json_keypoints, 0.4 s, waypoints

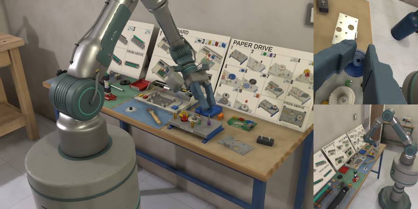R 369 -323 126, -56 -54 -63, -78 60 18, 17. Base. Camera -778 -559 741, 83 31 -46, 33 -94 -6
{"arm": {"points": [435.9, -258.6, 201.6, 383.2, -334.2, 122.6, 354.6, -312.1, 129.1]}, "base": [0.0, 0.0, 0.000]}

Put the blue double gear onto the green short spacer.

{"arm": {"points": [443.9, -223.2, 170.5, 396.6, -301.4, 90.9, 368.5, -283.3, 97.0]}}
